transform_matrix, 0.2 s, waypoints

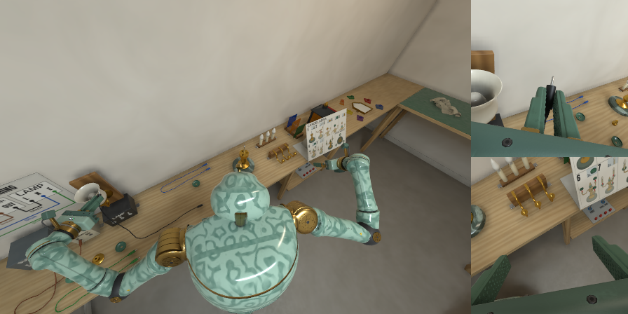R 336 -555 306, 64 1 -77, 1 -100 -1, 110. L 314 546 408, 92 -28 -26, -28 -96 4, 12. Base. Camera -94 48 1048, 61 -13 -78, -22 -98 -1
right matrix: 0.771 0.006 0.636 0.336 0.001 -1.000 0.009 -0.555 0.637 -0.006 -0.771 0.306; gripper: 0.110
left matrix: 0.264 -0.277 0.924 0.314 -0.036 -0.960 -0.278 0.546 0.964 0.041 -0.264 0.408; gripper: 0.012
base: 0.000 0.000 0.000

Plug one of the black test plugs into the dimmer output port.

right matrix: 0.771 0.006 0.637 0.337 0.000 -1.000 0.008 -0.555 0.637 -0.006 -0.771 0.306
left matrix: 0.366 -0.178 0.913 0.300 -0.007 -0.982 -0.189 0.583 0.931 0.063 -0.361 0.364; gripper: 0.000
